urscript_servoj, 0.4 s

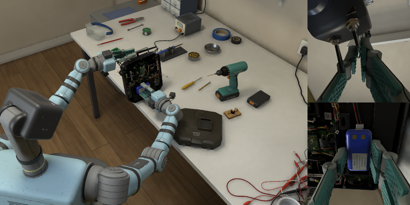R joints 50 15 52 83 -58 -161, 665 -173 73, 70 70 -14, -9 -11 -99, 37. L joints 77 -17 32 55 -40 -64, 691 -111 249, 65 -76 -5, 75 64 17, 5. Torso joints 123. Camera -432 -417 1043, 72 13 -68, 18 -98 0
servoj([0.8642, 0.2688, 0.9031, 1.4404, -1.0168, -2.8031]) # right
rq_move(176) # right
servoj([1.3384, -0.2974, 0.5656, 0.9686, -0.7051, -1.1201]) # left
rq_move(243) # left
set_torso([0.123])

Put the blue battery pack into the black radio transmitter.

servoj([0.9078, 0.2512, 0.8058, 1.4511, -1.0079, -2.8611]) # right
rq_move(255) # right
servoj([1.3886, -0.2925, 0.4144, 1.0646, -0.6700, -1.2110]) # left
rq_move(255) # left
